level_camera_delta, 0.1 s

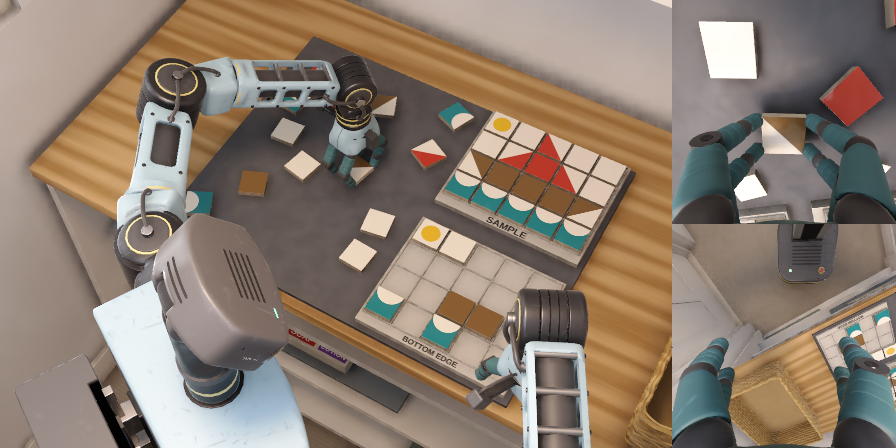R 186 1175 508, 0 100 0, -50 0 87, 112, tips 19 -66 131, 19 66 131, -19 66 131, -19 -66 131. L -21 1472 1102, 0 100 0, 68 0 73, 41, tips 18 29 131, 19 -29 131, -19 -30 131, -19 28 131. Base. Camera 1509, -3 83 55, 100 4 0

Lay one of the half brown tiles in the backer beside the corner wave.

R500500500500500500500 L509473471500525500485t500488497i500521494m500521494r500480495
